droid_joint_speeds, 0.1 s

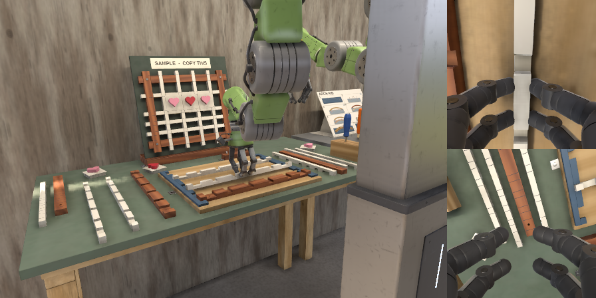R joints 15 10 82 23 118 151 29, 555 -324 1104, 0 0 -100, 29 96 0, 23, tips 18 -20 146, 18 19 147, -18 19 147, -18 -19 147. L joints -21 -7 39 70 130 140 -32, 427 46 882, -14 -1 -99, 99 0 -14, 10, tips 18 13 145, 18 -13 146, -18 -13 145, -18 13 145. Torso joints 807. Base. Camera -398 591 1210, 85 -48 -24, -50 -87 -3

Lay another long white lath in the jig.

[0.00, 0.00, 0.00, 0.00, 0.00, 0.00, 0.00, 0.82, 0.000, 0.000, 0.000, 0.000, 0.000, 0.000, 0.000, 0.000, 0.000, 0.000, 0.000, 0.000, -0.02, -0.02, -0.01, 0.02, -0.02, -0.02, 0.03, 1.00, 0.000, 0.000, 0.000, 0.000, 0.000, 0.000, 0.000, 0.000, 0.000, 0.000, 0.000, 0.000, 0.000, 0.000, 0.000, 0.00]
